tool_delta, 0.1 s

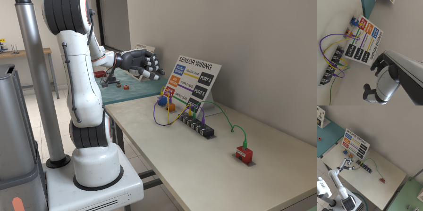R 0 264 1080, 90 34 -27, 29 -1 96, 35, tips 22 27 163, 21 106 165, 9 61 105, -14 57 94, -30 56 85. Base. Camera 529, -2 35 94, 100 4 0

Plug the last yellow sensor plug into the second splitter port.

R495492496501500499500t500500500i500500500m500500499r500500500l501500499 B500500500
